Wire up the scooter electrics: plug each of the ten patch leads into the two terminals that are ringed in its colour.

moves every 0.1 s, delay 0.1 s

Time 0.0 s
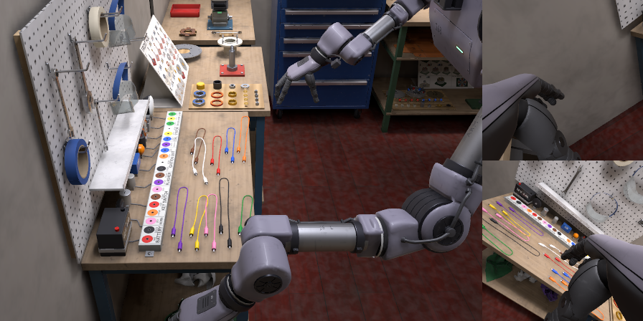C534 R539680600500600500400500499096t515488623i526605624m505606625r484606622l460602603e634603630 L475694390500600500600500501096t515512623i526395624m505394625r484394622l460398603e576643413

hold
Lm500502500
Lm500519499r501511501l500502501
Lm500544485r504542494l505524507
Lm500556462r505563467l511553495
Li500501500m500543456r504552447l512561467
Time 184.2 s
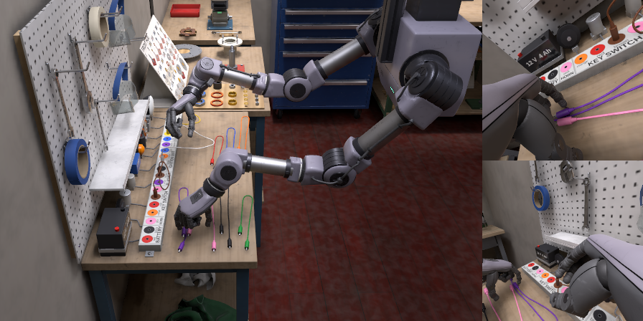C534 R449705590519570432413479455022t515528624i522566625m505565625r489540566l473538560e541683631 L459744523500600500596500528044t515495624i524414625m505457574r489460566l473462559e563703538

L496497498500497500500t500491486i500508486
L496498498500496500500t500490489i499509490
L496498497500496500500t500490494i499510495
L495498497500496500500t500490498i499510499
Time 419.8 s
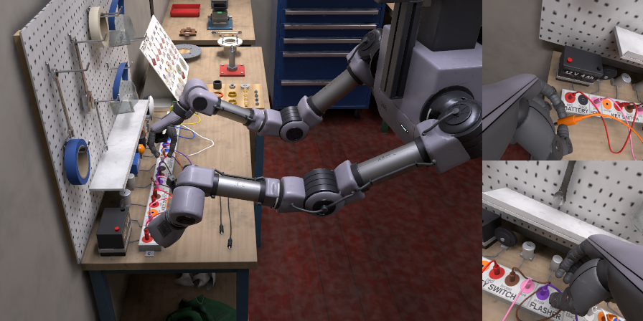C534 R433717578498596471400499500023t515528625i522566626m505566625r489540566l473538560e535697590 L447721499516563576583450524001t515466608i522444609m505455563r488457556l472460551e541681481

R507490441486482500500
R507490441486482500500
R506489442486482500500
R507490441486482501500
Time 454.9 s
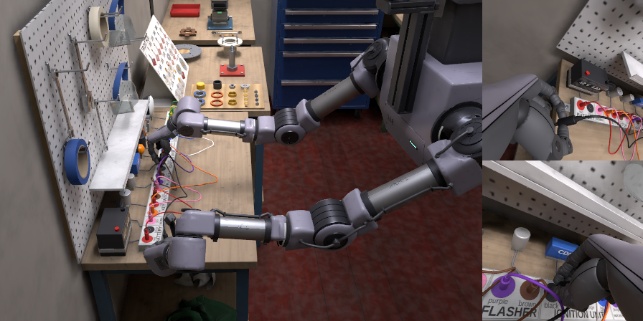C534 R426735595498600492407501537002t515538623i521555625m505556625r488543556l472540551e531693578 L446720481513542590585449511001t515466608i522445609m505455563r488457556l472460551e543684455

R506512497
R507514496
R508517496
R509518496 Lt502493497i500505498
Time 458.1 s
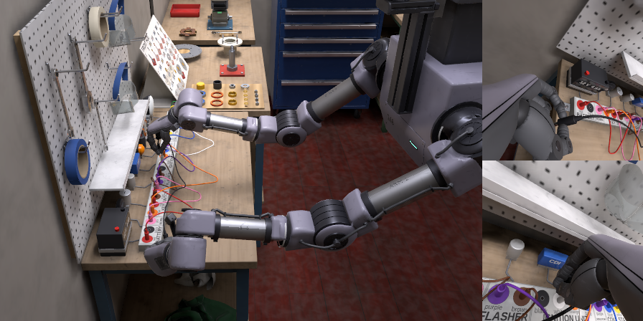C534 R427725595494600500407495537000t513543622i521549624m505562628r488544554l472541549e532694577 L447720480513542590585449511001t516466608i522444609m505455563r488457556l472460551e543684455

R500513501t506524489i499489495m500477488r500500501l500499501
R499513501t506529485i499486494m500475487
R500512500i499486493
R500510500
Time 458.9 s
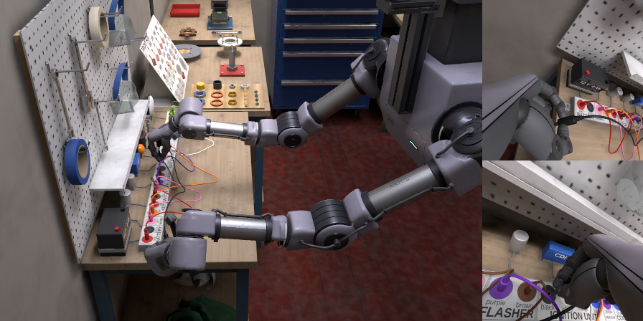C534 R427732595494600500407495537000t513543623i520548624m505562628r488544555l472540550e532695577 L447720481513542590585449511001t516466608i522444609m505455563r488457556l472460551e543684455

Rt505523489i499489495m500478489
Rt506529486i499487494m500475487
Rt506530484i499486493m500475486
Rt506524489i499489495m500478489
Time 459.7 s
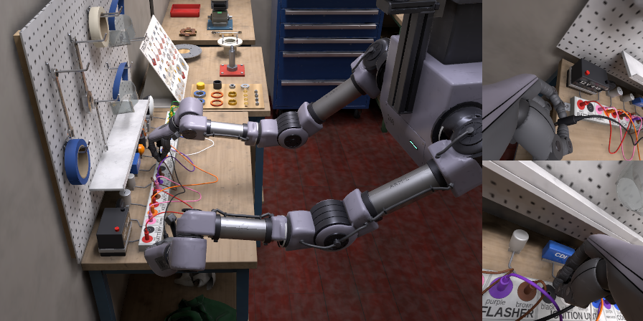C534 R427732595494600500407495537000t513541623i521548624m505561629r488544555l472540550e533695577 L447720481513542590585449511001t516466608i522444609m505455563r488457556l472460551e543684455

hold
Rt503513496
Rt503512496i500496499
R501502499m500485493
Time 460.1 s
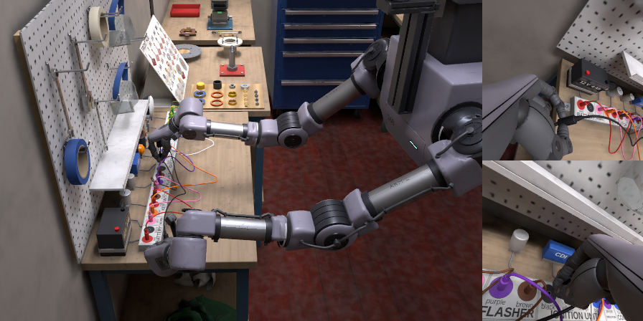C534 R427733595494600500407495537000t513541624i520548624m505561629r488544555l472540550e533695577 L447720481513542590585449511001t516466608i522444609m505455563r488457556l472460551e543684455

R502504499t503512496
R502504500
R500502500
Rt503511496
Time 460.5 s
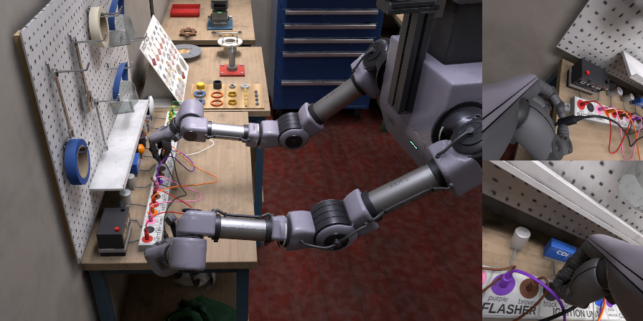C534 R427734595494600500407495537000t513540624i520548624m505561629r488544555l472540550e533696577 L447720480513542590585449511001t516466608i522444609m505455563r488457556l472460551e543684455

Ri500497498
hold
R500500499m500486494
R500500497
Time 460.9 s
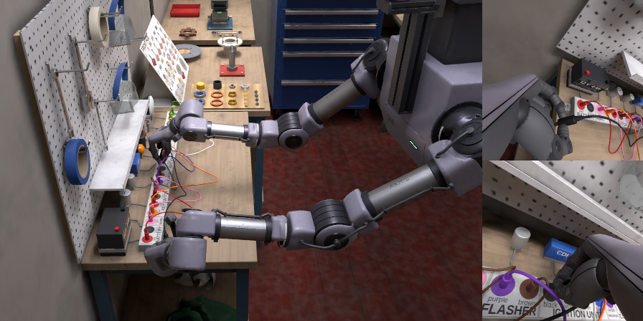C534 R427734595494600500407495537000t513540624i520548624m505560628r488544555l472540550e533695576 L447720481513542590585449511001t516466608i522444609m505455563r488457556l472460551e543684455

R500500497
R500500498
R501502499
R502505499
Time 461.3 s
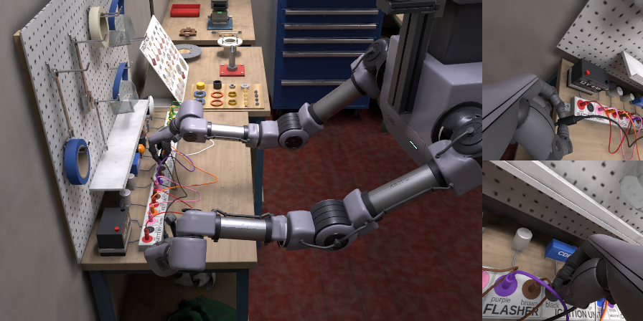C534 R427734594494600500407495537000t513540624i521548624m505560629r488544555l472540550e533696576 L447720481513542590585449511001t516466608i522444609m505455563r488457556l472460551e543684455

R503508499
R504509499
R504508499
R503508498
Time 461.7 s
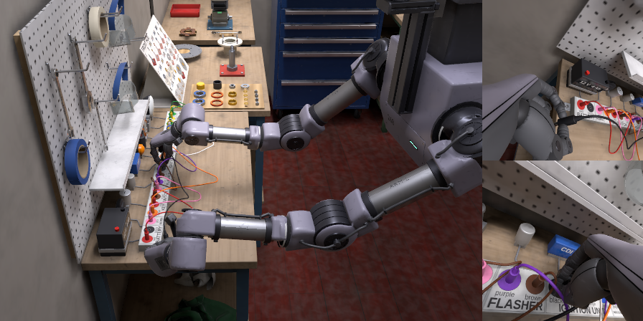C534 R429737593494600500407495537000t513540624i521548624m505560629r488544555l472540550e535697576 L447720481513542590585449511001t516466608i522444609m505455563r488457556l472460551e543684455

R503508498
R504511498t503513496i500496499m500485493
R505511498t504515495i500495498m500484493
Rt504516494i500494498
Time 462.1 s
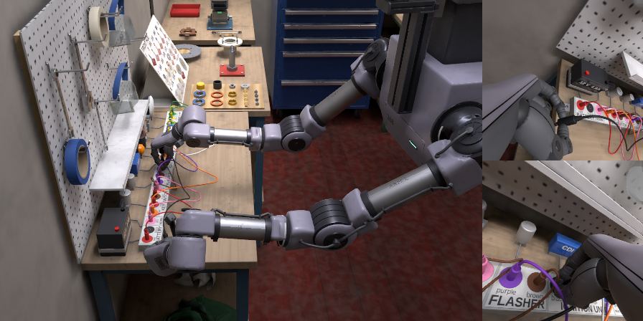C534 R428738593493600500407494537000t513540624i520548624m505560628r488544555l472540550e536698576 L446720481513542590585449511001t516466608i522444609m505455563r488457556l472460551e543684455

Rm500484493
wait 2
R504507498
R502505499
R501502499
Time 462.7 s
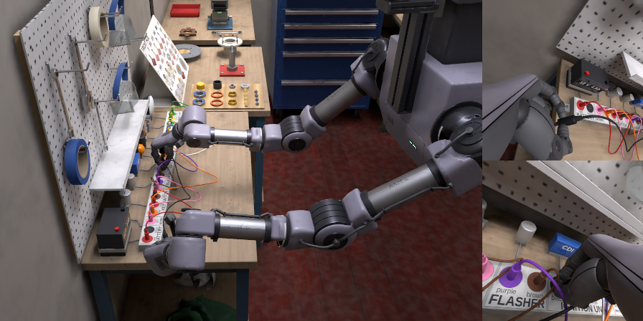C534 R429738593493600500407494537000t513541624i520548624m505560628r488544555l472540550e536698576 L446720481513542590586449511001t516466608i522444609m505455563r488457556l472460551e543684455

R499499500
R498497500
R497494501
R497494501
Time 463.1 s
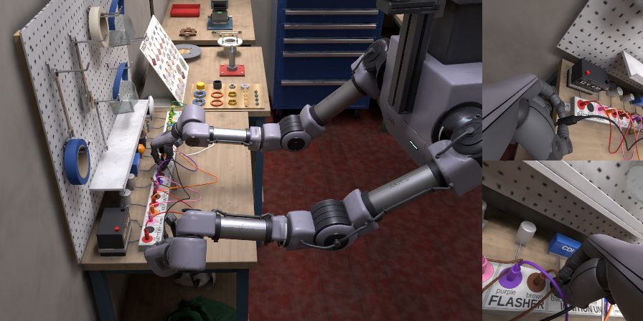C534 R428738593494600500407495537000t513540624i520548624m505560628r488544555l472540550e535697576 L447720480513542590585449511001t516466608i522444609m505455563r488457556l472460551e543684455

hold
hold
hold
Lt501494498i500506497
R500500500501500500500
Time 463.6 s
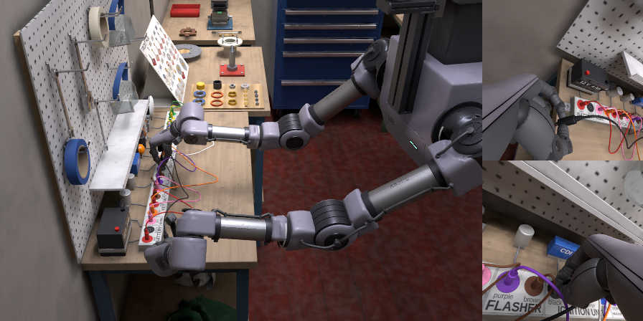C534 R428736594494600500407495537000t513540624i520548624m505560628r488544555l472540550e534696576 L447720481513542590585449511001t516466608i522444609m505455563r488457556l472460551e543684455

R499501500504500498500
R497503499507500497500
R496503499508500496500
R497503499508500497500
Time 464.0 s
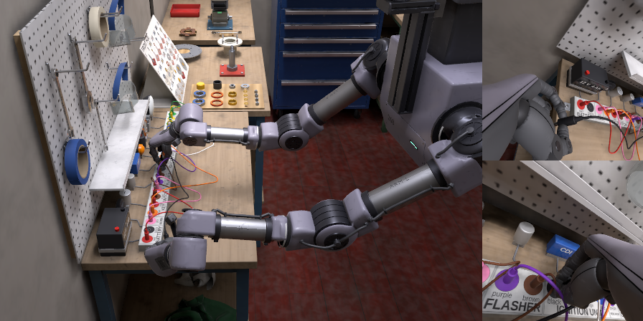C534 R427737594497600504407495537000t513540624i520548624m505560628r488544555l472540550e532695574 L447720481513542590585449511001t515466608i522444609m505455563r488457556l472460551e543684455

R499504500505500498500
R500504499
R500505500
R501505500
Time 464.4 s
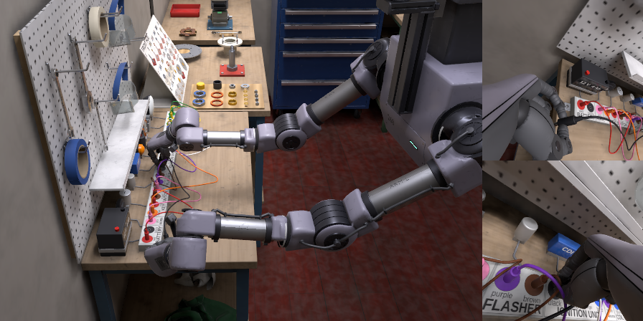C534 R427738594500599512407495536000t513540624i520548624m505560628r488544555l472540550e530694571 L447720480513542590585449511001t515466608i522444609m505455563r488457556l472460551e543684455

R501504500
hold
hold
R502503500
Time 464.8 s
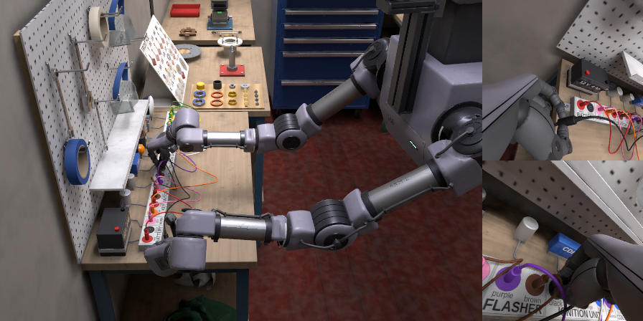C534 R426738594499599512407495536000t513540624i520547624m505559628r488544555l472540550e530694571 L447720481513542590585449511001t515466608i522444609m505455563r488457556l472460551e543684455

hold
R502503499
R502504499
hold
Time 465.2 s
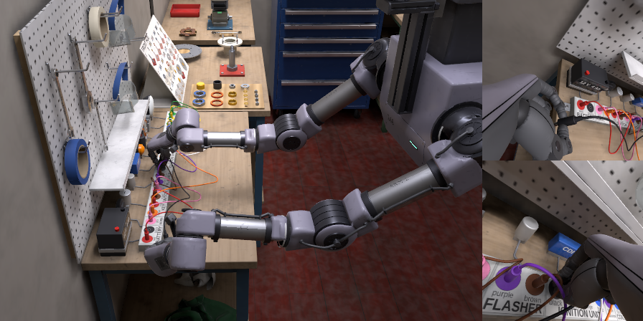C534 R427738594499599512407495536000t513540624i520547624m505560628r488544555l472540550e531694571 L447720481513542590585449511001t515466608i522444609m505455563r488457556l472460551e543684455

R502505499
hold
hold
R503506499
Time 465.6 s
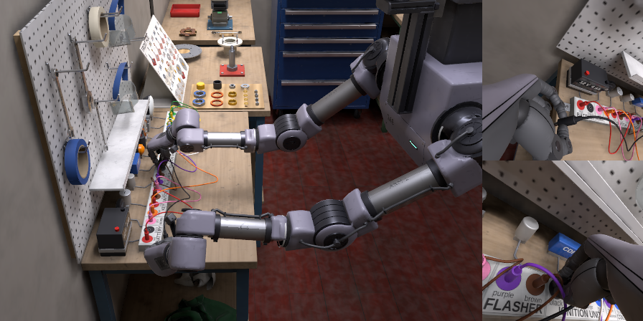C534 R427738594499599512407495536000t513540624i520547624m505560628r488544555l472540550e531694571 L447720481513542590585449511001t515466608i522444609m505455563r488457556l472460551e543684455

R504507499
hold
hold
R504510499t504520493i499493497m500483492l500500501
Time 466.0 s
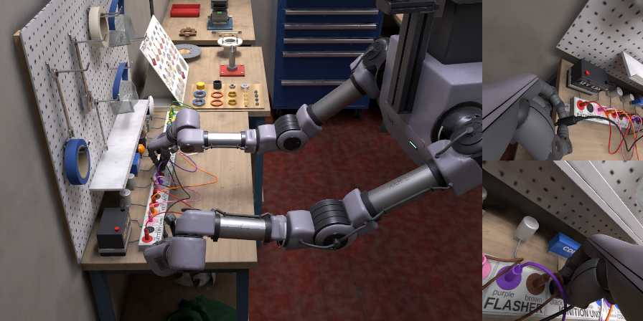C534 R427739594499599512407495536000t513540624i520548624m505560628r488544555l472540550e531695571 L446720481513542590585449511001t515466608i522444609m505455563r488457556l472460551e543684455

R505512498t505525489i499490495m500480490
Rr500499500
R505511498t505525488
hold
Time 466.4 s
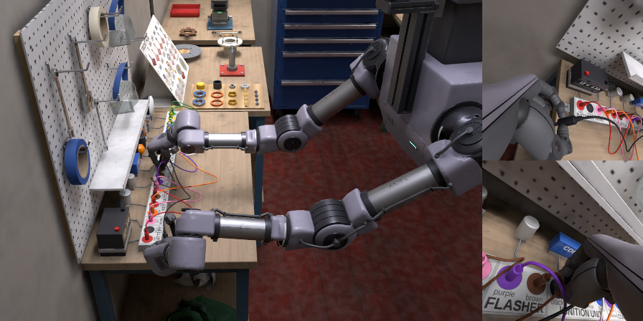C534 R427739594498599512407494536000t513541624i520547624m505560628r488544555l472540551e532695571 L446720481513542590586449511001t515466608i522444609m505455563r488457556l472460551e543684455

hold
hold
R503507499
R502504499t505524489
R500502499t504516493i500497498m500485492r500499503l500499501
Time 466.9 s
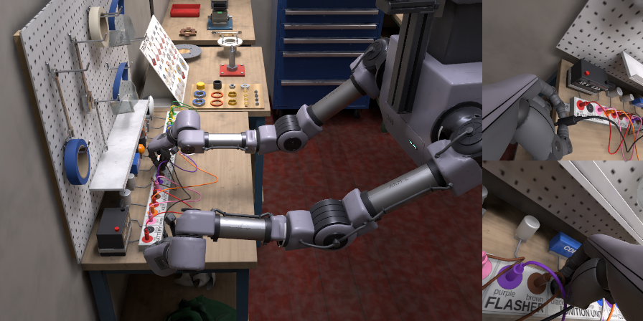C534 R427739594499599512407494536000t513541623i520547624m505560628r488543555l472540551e531695571 L446720481513542590585449511001t515466608i522444609m505455563r488457556l472460551e543684455

R499499500t503501499i501508501m500496496r500499505l500499504
Rt502490501i502517502m500503497r501496508l501497506
R499498501t502488501m500504497r500497508l501498506
Rt501488501i501513501m500504498r500499506l500499504
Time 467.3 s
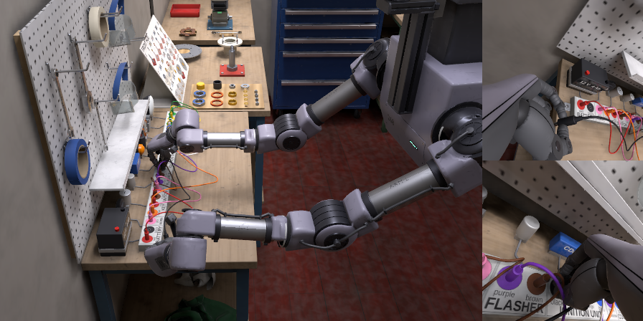C534 R427739594500599512407496536004t514539623i521553624m505561626r488541560l473539555e530694571 L447720480513542590585449511001t515466608i522444609m505455563r488457556l472460551e543684455

R500498502499500500500t500494501i500505500l500500503
R501497503496500501500t500499500i500501499m500501500
R501495505494500503500i500499500m500500501
R501494505492500504500
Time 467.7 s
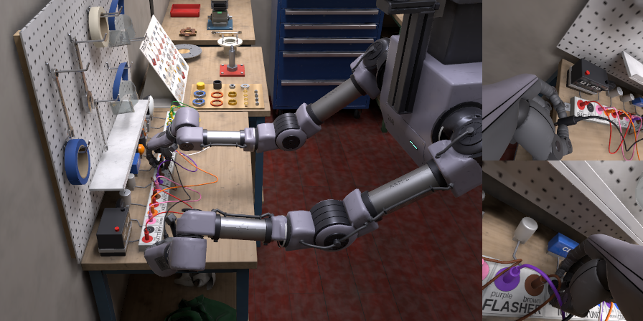C534 R426738594499600509407496536022t515528625i522565625m505565625r489540566l473537559e531694572 L447720480513542590585449511001t515466608i522444609m505455563r488457556l472460551e543684455

R501494504492500504500
R501496503
R500498501498500501500
hold
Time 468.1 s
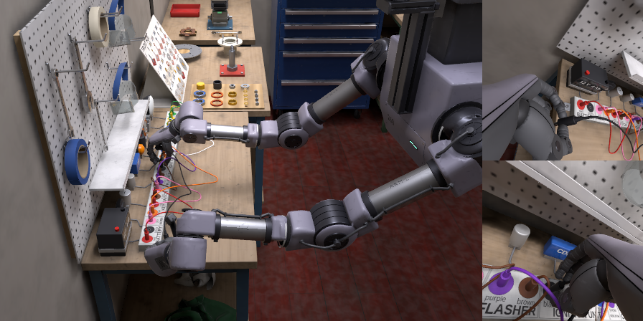C534 R427736596494600500407495537021t515529624i522564625m505565626r489540566l473537560e533695577 L447720481513542590585449511001t515466608i522444609m505455563r488457556l472460551e543684455

hold
hold
R501500499i500499500m500498500
R501499498500500499500t500504500i500495500m500495500
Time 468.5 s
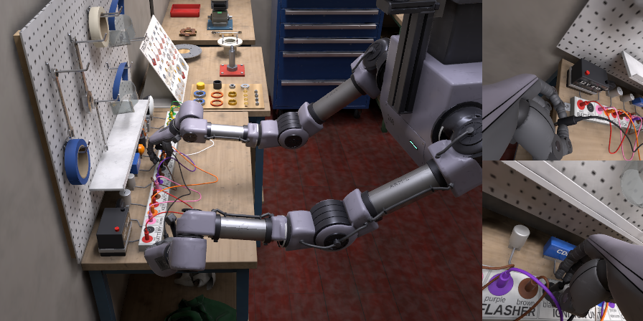C534 R427736596494600499407495537021t515529624i522564625m505565626r489540566l473537560e533695577 L447720481513542590585449511001t515466608i522444609m505455563r488457556l472460551e543684455

R501500498m500494500
Rt500504500i499494500m500494500
Rt500504500i499494500m500494500
Rt500504500i499494500m500494500
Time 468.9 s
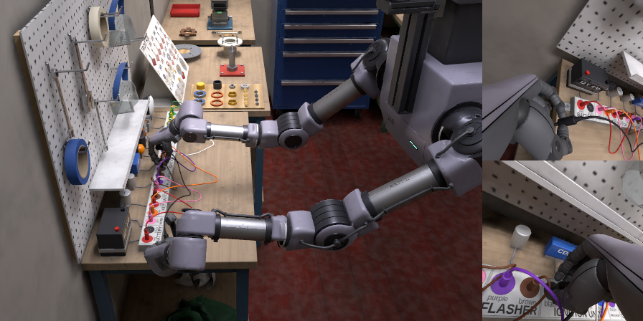C534 R427735595495600499407495537012t515532624i522559626m505559626r489540566l473537560e533695576 L447720481513542590585449511001t515466608i522444609m505455563r488457556l472460551e543684455

Rt500504500i499494500m500494500
Rt500501500i500497499m500498499
R501503500t500510497i499493497m500495497r500500499l500500499
R502505500t501518494i499489496m500491495r500500497l500500497
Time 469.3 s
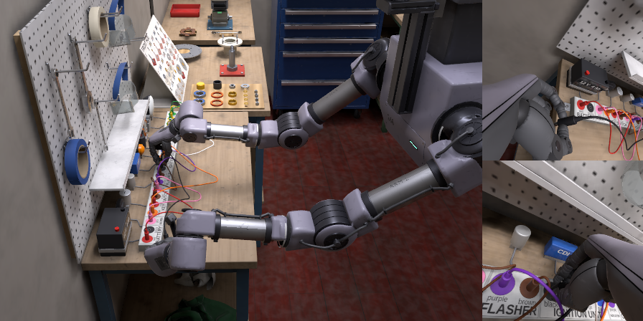C534 R427735595495600500407495537006t515533625i521555626m505554626r489540566l473537560e533695576 L447720481513542590585449511001t515466608i522444609m505455563r488457556l472460551e543684455

Rt502523492i499487496m500489495
Rr500500497
Ri499488495r500500497l500500498
Rm500489495l500500498
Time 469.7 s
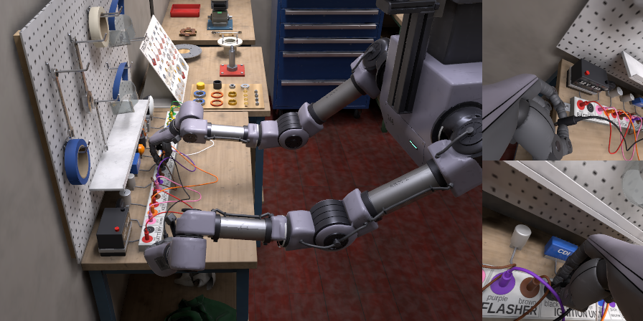C534 R427736595494600500407495537003t515535625i521553626m505553626r489540563l473537557e533696577 L447720481513542590585449511001t515466608i522444609m505455563r488457556l472460551e543684455

Rt503527489i499485493m500487493r500500497l500500498
R501503499t506540478i498478489m500480488r500500497l500500498
Rt507547471i498474486m500476484l500501498
R501503498t508547471i498474486r500501498l500501498
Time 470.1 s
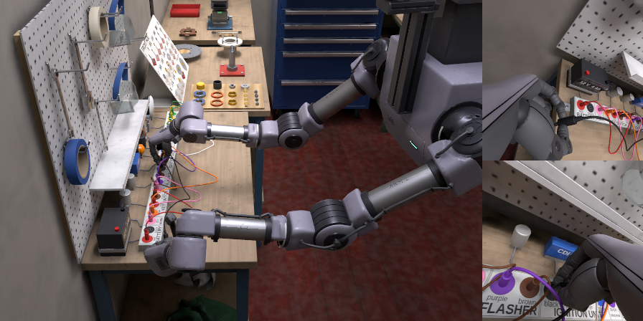C534 R427736595494600500407495537002t515536624i521553626m505553626r489540560l473537555e533696576 L447720481513542590585449511001t515466608i522444609m505455563r488457556l472460551e543684455

R501504498r500501498l500501498
R502506497i498473486 Lt502493497
R504508497
R505511497t508546471m500475484r500501499l500501499
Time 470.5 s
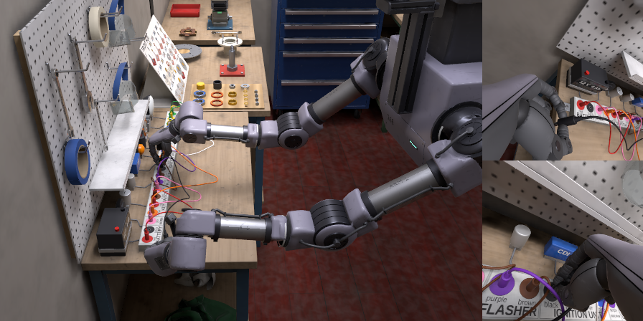C534 R427736595494600500407495537001t514537624i521553626m505553626r488541557l473539552e533695576 L447720481513542590585449511001t515466608i522444609m505455563r488457556l472460551e543684455

R507514496
R508516496
R509518495
R509520495
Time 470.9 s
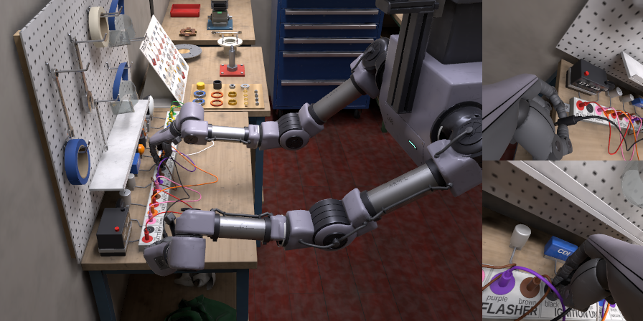C534 R427736595493600500407493537001t513538624i521553626m505554626r488542556l472539551e534697576 L446720481513542590586449511001t515465608i522444609m505455563r488457556l472460551e543684455

R510522495
R510522495
hold
hold
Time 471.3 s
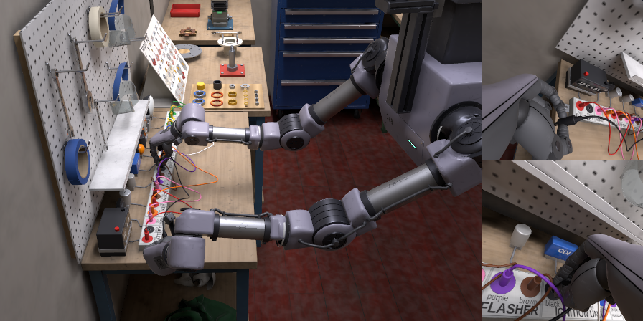C534 R427737595492600501407492537001t512538623i521553626m505555626r488542556l472540551e535697576 L446720481513542590586450511001t515465608i522444609m505455563r488457556l472460551e543684455

R508518495t509541476i498475487m500475485r500501499l500501499
R507514496t508537480i498477489m500477487
R505510497t507535483i498478490m500479488
R503507497t507533484i498479491m500480489
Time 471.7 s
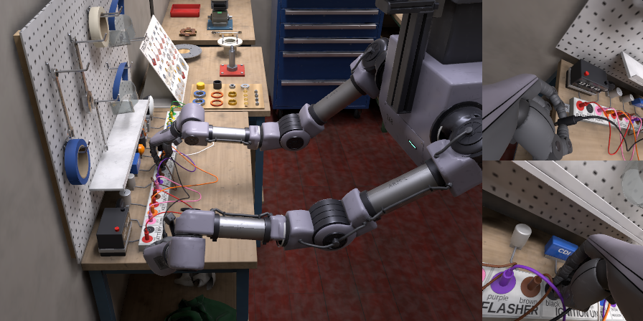C534 R427737595493600500407493537001t512538623i521553626m505555627r488543555l472540550e534697576 L446720481513542590586449511001t515465608i522444609m505455563r488457556l472460551e543684455

R503507496t507532485i498480491
R503507496t506532485
Rt506531486i498481492m500481490
hold
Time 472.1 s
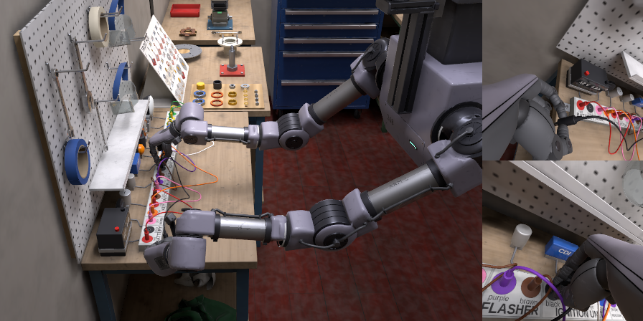C534 R427736595494600500407494537002t512537624i521553626m505555627r488543555l472540550e534696576 L446720481513542590586449511001t515465608i522444609m505455563r488457556l472460551e543684455

hold
R503507496t508541477i498475487m500476485r500500501l500500501
R503508496t510546472i498472485m500473483
R504510496t510547471
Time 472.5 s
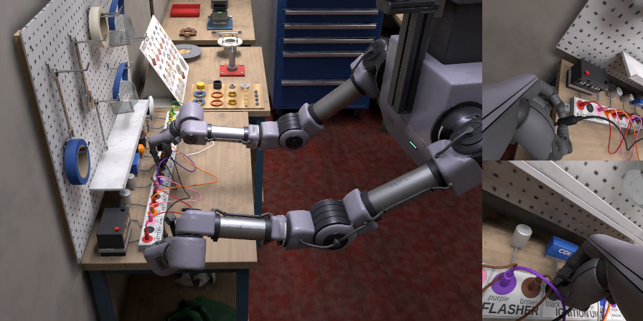C534 R427736595494600500407494537001t512537624i521552626m505555627r488543556l472540551e534696576 L446720481513542590585449511001t515465608i522444609m505455563r488457556l472460551e543684455

R505513496
R507515495m500473482
R508518495
R509520495
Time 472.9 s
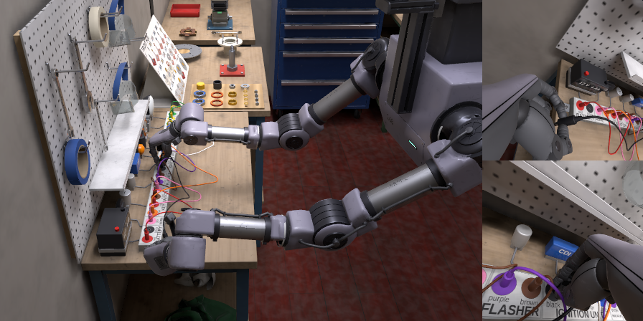C534 R427736595493600501407493537001t511538624i521552626m505555627r488543556l472540551e534696576 L446720481513542590586449511001t515465608i522444609m505455563r488457556l472460551e543684455

R510523495
R511525494
R512527494
hold
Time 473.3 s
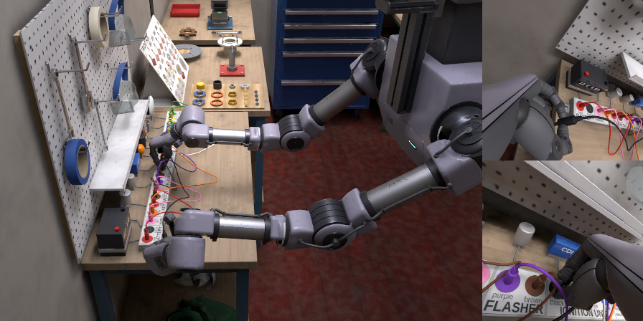C534 R428739594493600501407493537000t507544622i520537620m505559628r488543556l472540551e535697576 L446720481513542590586449511001t515465608i522444609m505455563r488457556l472460551e543684455

Rt513534477i500495497m500473484
hold
R505515494
Ri500494496
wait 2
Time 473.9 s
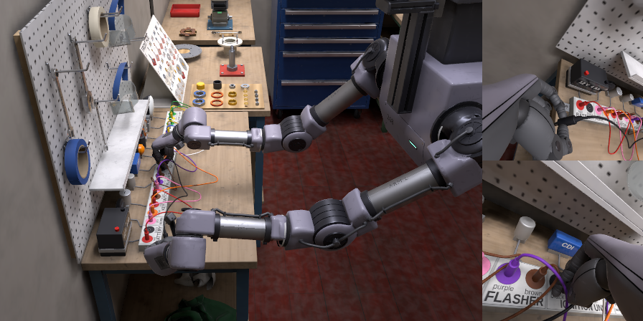C534 R429740595493600502407493537000t509549620i519533617m505555626r488543556l472540551e536698576 L446720481513542590586449511001t515465608i522444609m505455563r488457556l472460551e543684455

R504512495t512531480i500495497m500474485r500500499l500500499
R504509496t510525486i500499499m500477488
R503507498t509518491i500502501m500481490r500501499
R502504499t508511496i500505503m500484493
R501501500t507507498i501507504m500486494
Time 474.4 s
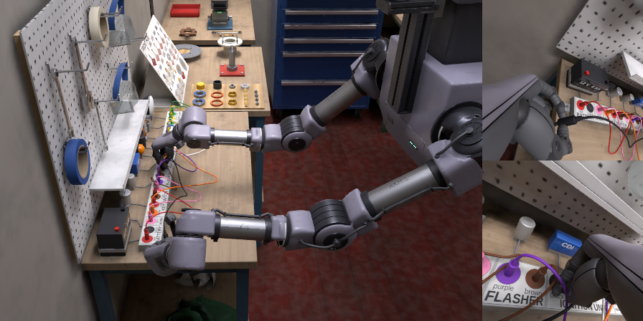C534 R429740595494600501407494537000t509549620i519534618m505555626r488543555l472540550e536698576 L447720481513542590585449511001t515465608i522444609m505455563r488457556l472460551e543684455

R500499501t507505499i501507504m500487495
R500499501t506504499i501507503m500488495
Rt506501500i501508504m500490495
Rt506499501i501508504m500491496r500499501
